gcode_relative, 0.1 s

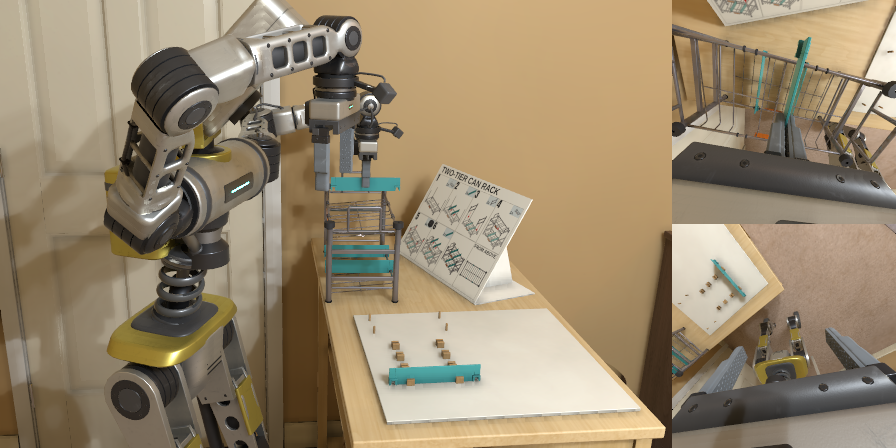R 326 -102 476, 0 0 -100, 0 -100 0, 110. L 177 630 270, 0 -1 -100, 35 -94 0, 2. Base. Camera 656 -1127 742, -29 91 -31, 95 31 1

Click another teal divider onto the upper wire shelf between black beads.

T2 G91 G1 X-9.5 Y16.8 Z-3.5 A0.1 B-0.1 C-0.2 S0.0
